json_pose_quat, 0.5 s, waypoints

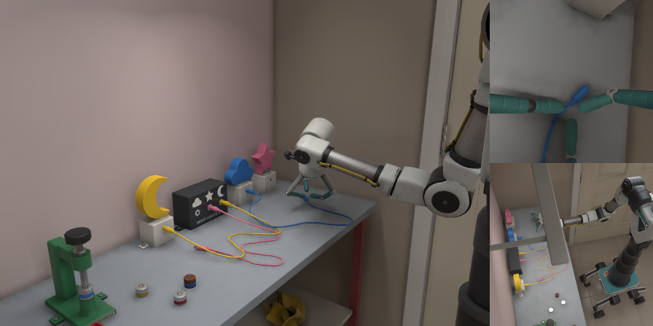R 554 -463 12, 29 -42 -86, -47 -84 26, 19, tips 0 -17 166, 14 8 166, -14 8 166. Base. Camera 36 719 520, 52 -81 -29, -85 -53 -2
{"arm": {"position": [0.554, -0.463, 0.012], "rotation": [0.180, 0.940, -0.213, 0.194], "gripper": 0.019, "thumb": [0.000, -0.017, 0.166], "index": [0.014, 0.008, 0.166], "middle": [-0.014, 0.008, 0.166]}, "base": [0.000, 0.000, 0.000]}

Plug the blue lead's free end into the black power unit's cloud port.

{"arm": {"position": [0.561, -0.481, -0.017], "rotation": [0.179, 0.941, -0.209, 0.194], "gripper": 0.024, "thumb": [0.000, -0.018, 0.167], "index": [0.016, 0.009, 0.167], "middle": [-0.015, 0.009, 0.167]}}
